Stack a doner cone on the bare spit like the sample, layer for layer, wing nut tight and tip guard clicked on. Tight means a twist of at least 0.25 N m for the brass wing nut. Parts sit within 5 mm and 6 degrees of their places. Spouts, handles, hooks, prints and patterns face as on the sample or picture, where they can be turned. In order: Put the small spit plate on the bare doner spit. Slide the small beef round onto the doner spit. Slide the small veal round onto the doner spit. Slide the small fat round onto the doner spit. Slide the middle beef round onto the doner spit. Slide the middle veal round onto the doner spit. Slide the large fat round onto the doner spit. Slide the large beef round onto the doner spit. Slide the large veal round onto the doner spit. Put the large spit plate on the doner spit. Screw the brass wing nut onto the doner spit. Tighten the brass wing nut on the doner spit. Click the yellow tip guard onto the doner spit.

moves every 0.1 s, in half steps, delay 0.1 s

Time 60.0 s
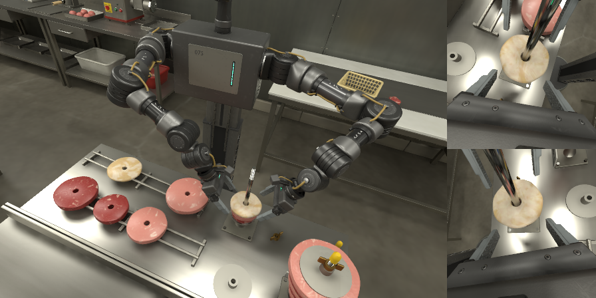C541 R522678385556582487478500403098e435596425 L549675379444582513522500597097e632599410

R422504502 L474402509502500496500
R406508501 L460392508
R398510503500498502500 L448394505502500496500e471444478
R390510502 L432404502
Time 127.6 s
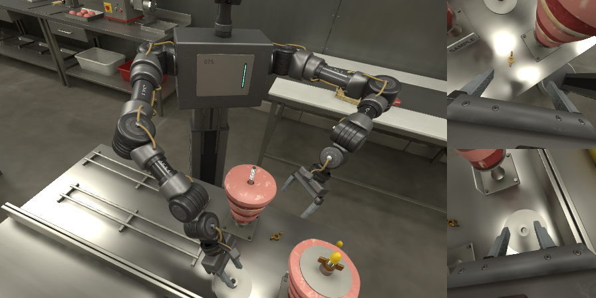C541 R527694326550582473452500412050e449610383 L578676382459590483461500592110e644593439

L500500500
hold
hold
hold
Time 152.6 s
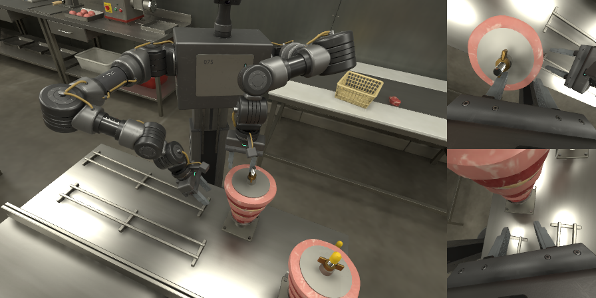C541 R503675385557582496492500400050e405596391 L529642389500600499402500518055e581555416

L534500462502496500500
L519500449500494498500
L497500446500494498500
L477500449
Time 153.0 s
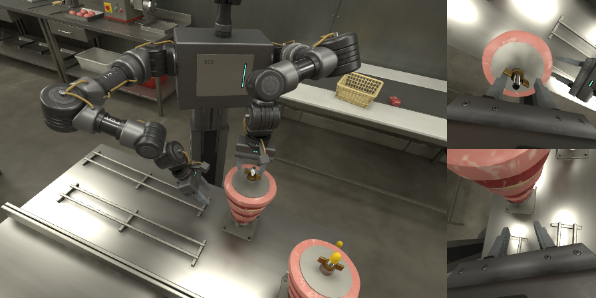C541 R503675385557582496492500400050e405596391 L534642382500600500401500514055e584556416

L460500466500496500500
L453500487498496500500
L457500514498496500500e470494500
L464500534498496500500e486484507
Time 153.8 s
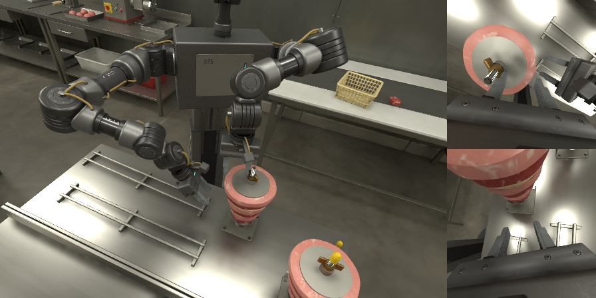C541 R503675385557582496492500400050e405596391 L524642385500600499400501509056e574553416

L547498513502494500500
L547500488
L536500466502494498500
L523500451
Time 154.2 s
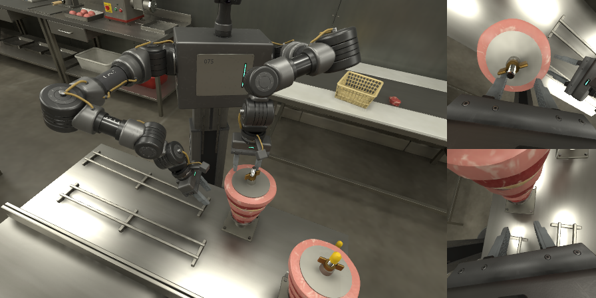C541 R503675385557582496492500400050e405596391 L532642387500600500400500506055e583553416

L501500444500496500500
L485500447498496500500
L484500467
L495500490500500500512
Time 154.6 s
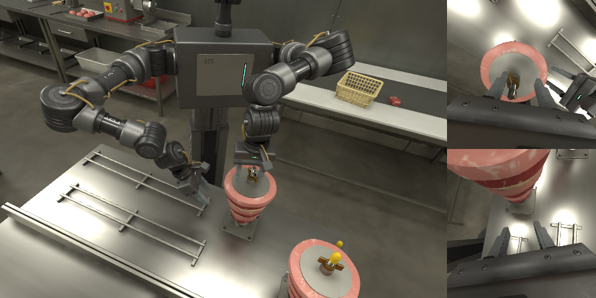C541 R503675385557582496492500400050e405596391 L532642376500600500400500502056e579555415

L519502521500500500500
L538506544
L532504536
L515500515
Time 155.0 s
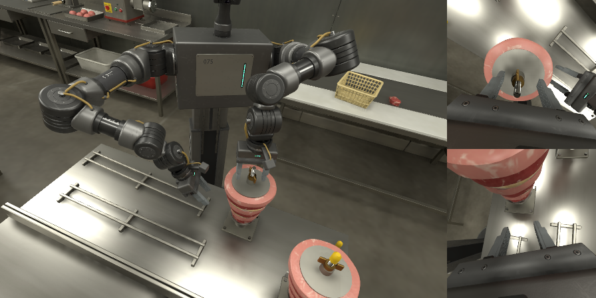C541 R503675385557582496492500400050e405596391 L536643381500600500400500502068e583555416

hold
hold
hold
hold
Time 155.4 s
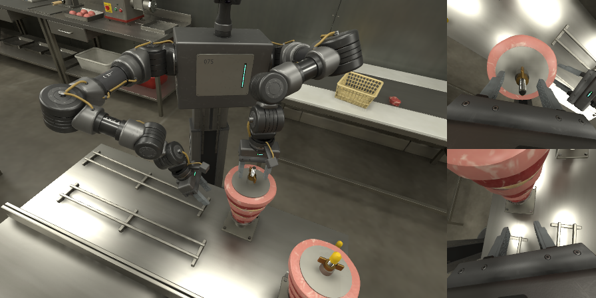C541 R503675385557582496492501400050e405596391 L537643381500600500400500502068e585554416

L504500502
hold
hold
hold
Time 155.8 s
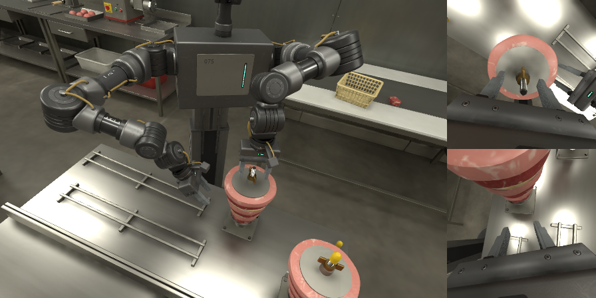C541 R503675385557582496492500400050e405596391 L537643382500600500400500502068e585554416

L498500500500456500500
L500500500500412500500e502504500
L502500500500390500500e500500502
L502500500500390500500e500500500
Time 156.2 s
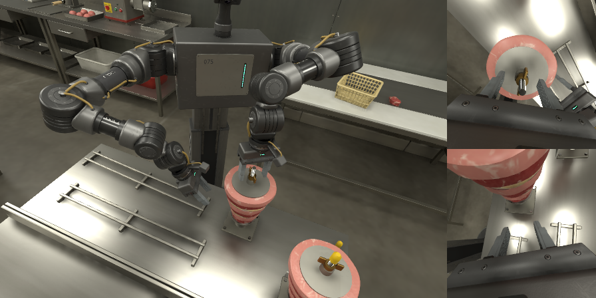C541 R503675385557582496492500400050e405596391 L537643381500600500407500464068e586555416

L498498500500390500500e500498500
L498500500500390500500e502500500
L500500502500390500500e500496502
L500500502500390500500
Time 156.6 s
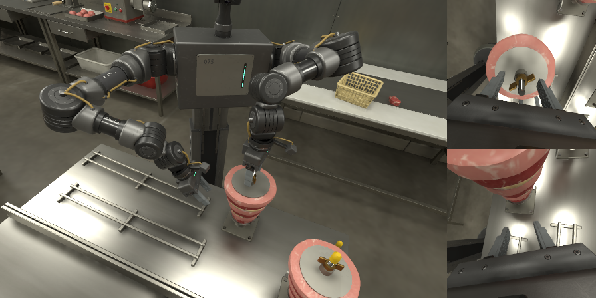C541 R503675385557582496492500400050e405596391 L537643381500600500459500409068e585555416

L502500500500388500500e500498502
L500500500500390500500
L500500500500390500500e500496502
L498500500500388502500e502498500
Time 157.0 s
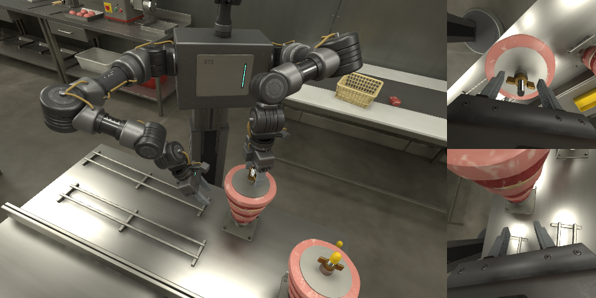C541 R503675385557582496492500400050e405596391 L537643381500600500536500407068e585556416

L500500500500390500500e500494502
L500500502500390500500e500500500
L502500502500390500500
L502500500500396500500
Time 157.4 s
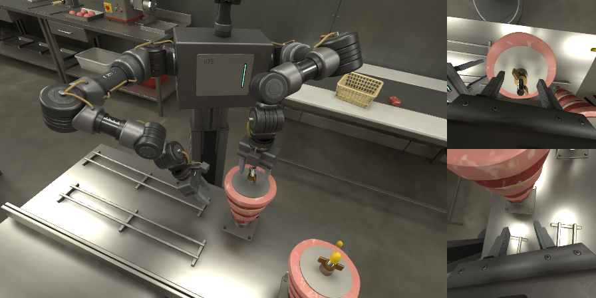C541 R503675385557582496492500400050e405596391 L537643382500600500591500459068e585555416

L500500500500432500500
hold
hold
L500498502500500500460
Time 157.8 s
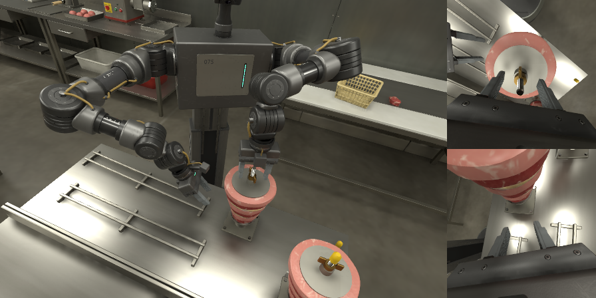C541 R503675385557582496492500400050e405596391 L537643381500600500600500498068e586558415

L500500500500500500460e500492504
L500500500500500500460
hold
L500498500500500500460
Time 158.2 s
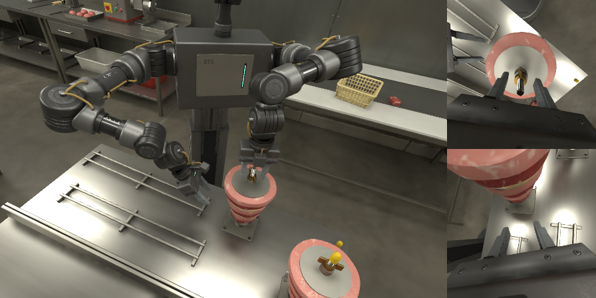C541 R503675385557582496492500400050e405596391 L537643382500600500600500498045e586557415

L502500500500500500462
L502500500
L504500500
hold
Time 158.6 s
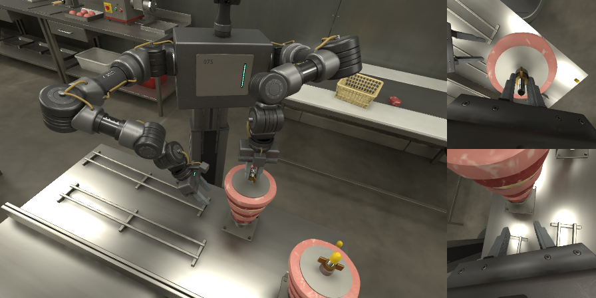C541 R503675385557582496492500400050e405596391 L536643381500600500600500498023e586557415

hold
L504500500500544500500
L504500500500588500500
L504500500500610500500
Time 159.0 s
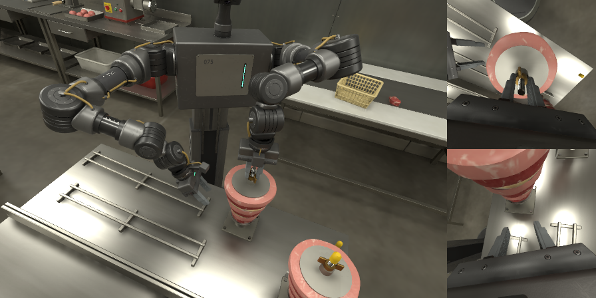C541 R503675385557582496492500400050e405596391 L536643381500600500598500479022e586557415

L504500500498610500500e489472511
L504500500498612500500
L504500500500612498500
L504500500500612498500
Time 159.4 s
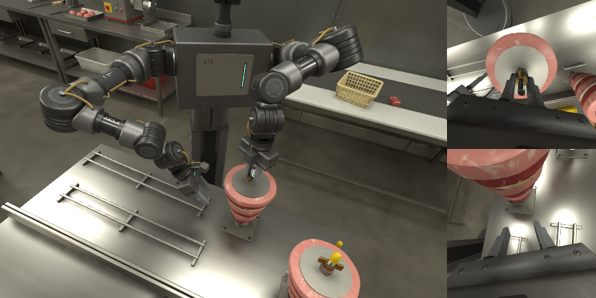C541 R503675385557582496492500400050e405596391 L536643381499600500555500416022e584552417

L504500500500612498500
L504498500498612498500e483472513
L504498500498612498500
L504498502498612498500
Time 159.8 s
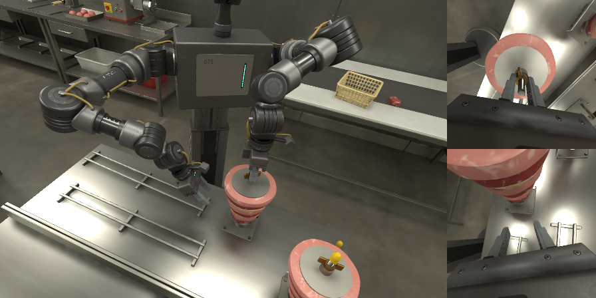C541 R503675385557582496492500400050e405596391 L536643381500600500480500402022e582548419

L504498502500612500500e483476513
L504498502500612500500
L504498502500604498500
L502498502500572498500
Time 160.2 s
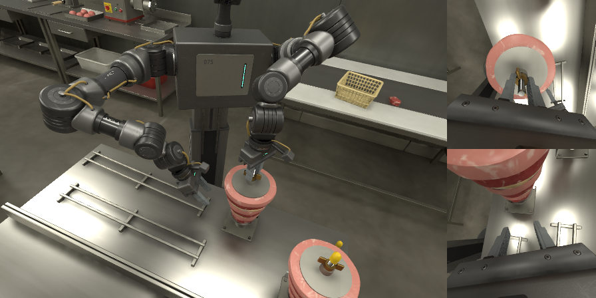C541 R503675385557582496492501400050e405596391 L537643381500600500418500443024e579544422

L504498502500532500500
hold
hold
L504498502500512500518
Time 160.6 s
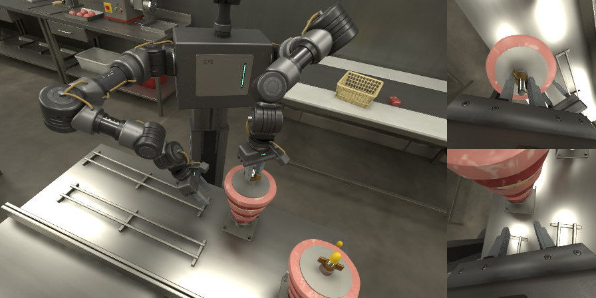C541 R503675385557582496492500400050e405596391 L536643381500600500409500458025e577542422

hold
hold
hold
hold
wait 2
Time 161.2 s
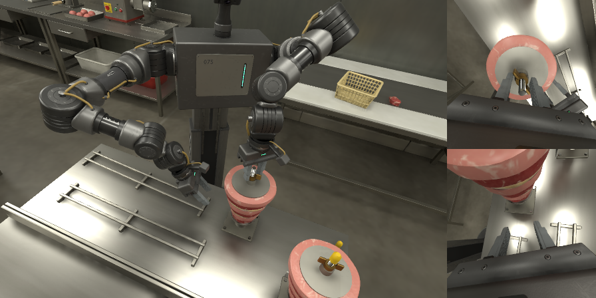C541 R503675385557582496492500400050e405596391 L537643381500600500408500460042e577542422

hold
hold
L498494500
L500482500
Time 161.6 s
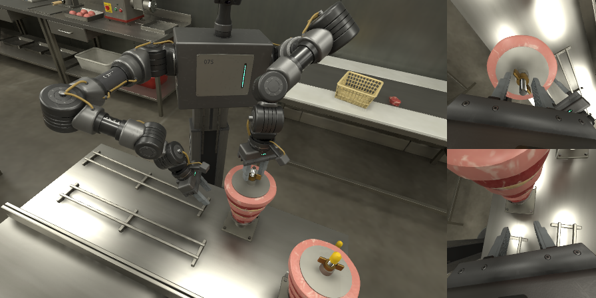C541 R503675385557582496492500400050e405596391 L537643381500600500407500463043e577542422

L500460500
L502440498
L511432489496502500500e496458532
L523436477490504497500e502462530
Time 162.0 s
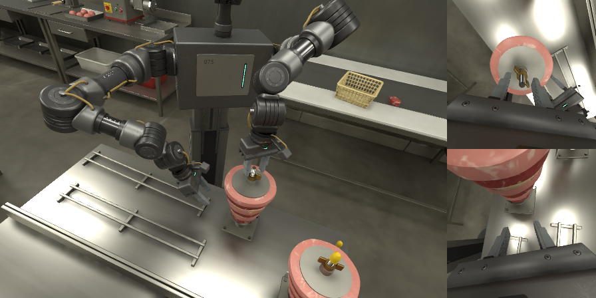C541 R503675385557582496492500400050e405596391 L537635381500600500407500463043e577538425

L552468467484506493500e527486513
L580502460480508491500e554512497
L598536467483508489500e571528488
L603552477485508489493e579540486
